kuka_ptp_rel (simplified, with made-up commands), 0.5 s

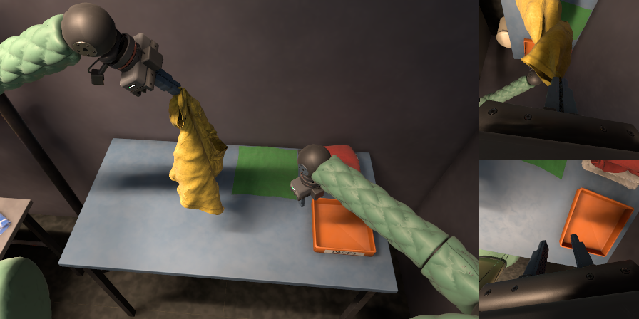R joints 97 79 -102 121 82 -84 12, 629 -480 201, 7 -7 -99, 50 -86 10, 40. L joints 102 25 -63 112 94 -83 1, 626 -124 620, 29 -52 -80, 95 8 29, 3. Torso joints 680. Base. Camera 44 -324 1097, 63 6 -77, 8 -100 -1

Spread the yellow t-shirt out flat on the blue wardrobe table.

L: GRIP(6.0)
